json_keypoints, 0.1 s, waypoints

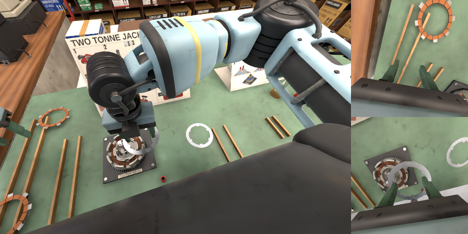R 395 30 125, -1 0 -100, -10 -100 0, 64. L 524 424 98, 0 1 -100, 15 -99 -1, 54. Base. Camera 203 -21 480, 53 -16 -83, -30 -95 0
{"right": {"points": [396.7, 30.3, 245.5, 399.1, 72.0, 125.3, 391.0, -11.8, 125.6]}, "left": {"points": [524.3, 422.8, 218.0, 530.0, 387.4, 97.7, 518.7, 460.2, 98.4]}, "base": [0.0, 0.0, 0.000]}

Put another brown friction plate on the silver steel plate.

{"right": {"points": [409.4, 94.9, 247.7, 409.4, 138.5, 127.7, 407.5, 51.3, 127.7]}, "left": {"points": [430.9, 443.0, 218.0, 435.2, 407.2, 97.8, 424.5, 480.1, 98.3]}, "base": [0.1, 0.3, 0.000]}
